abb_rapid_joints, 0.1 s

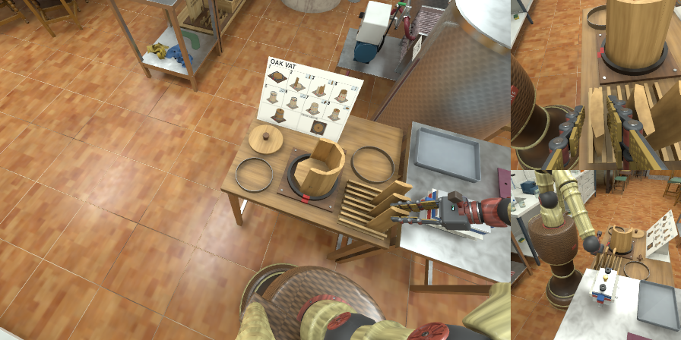R joints 28 8 65 66 31 76 36, 473 -74 975, -19 67 -72, 98 18 -9, 31. Torso joints 288. Base. Camera 30 222 1758, 37 24 -90, 53 -85 0
MoveAbsJ [27.7,7.9,65.5,66.3,31.2,76.4,36.3], vmax, fine, tool0;
g_MoveTo 30.8;
Set_torso [287.5];
Set_base [0.0,0.0,0.0];

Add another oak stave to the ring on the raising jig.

MoveAbsJ [27.8,8.0,65.4,66.2,31.2,76.5,36.3], vmax, fine, tool0;
g_MoveTo 0.0;
Set_base [0.1,0.0,0.0];
